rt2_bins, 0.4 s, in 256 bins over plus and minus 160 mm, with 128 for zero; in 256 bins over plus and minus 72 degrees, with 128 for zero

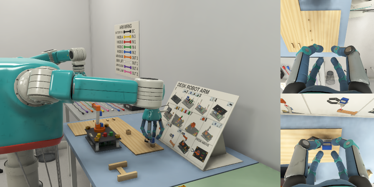R 505 -205 48, -1 -5 -100, -80 -60 4, 30, tips 0 -22 123, 22 0 123, 0 22 123, -22 0 123. L 342 216 181, 3 3 -100, -80 -59 -4, 29, tips 0 21 123, 21 0 123, 0 -22 123, -21 0 123. Base. Camera -148 -1095 450, 54 82 -19, 83 -55 -1

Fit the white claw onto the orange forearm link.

0 128 128 123 128 128 128 225 128 132 128 123 128 128 128 124 128 133 128 128 127 186 122 128 128 128 196 128 128 128 128 128 128 128 128 128 128 128 128 128 128 128
